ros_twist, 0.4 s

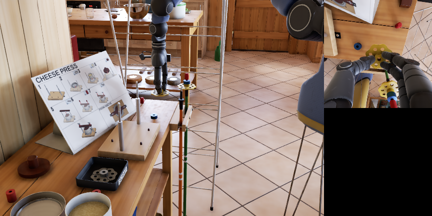R 399 -720 108, -1 0 -100, -60 -80 0, 14, tips 0 -19 176, 15 19 177, -15 17 178. Base. Camera 1031 536 630, -42 -82 -40, -89 46 -1

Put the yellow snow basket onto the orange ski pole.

twist: {linear: {x: -0.027, y: 0.176, z: 0.153}, angular: {x: 0.00, y: 0.01, z: 0.23}}
gripper: {position: 0.000}
thumb: {thumb_x: 0.000, thumb_y: 0.007, thumb_z: -0.004}
index: {index_x: 0.000, index_y: -0.009, index_z: -0.003}
middle: {middle_x: 0.000, middle_y: -0.004, middle_z: -0.001}
cmd_vel: {linear: {x: 0.000, y: 0.000}, angular: {z: 0.000}}
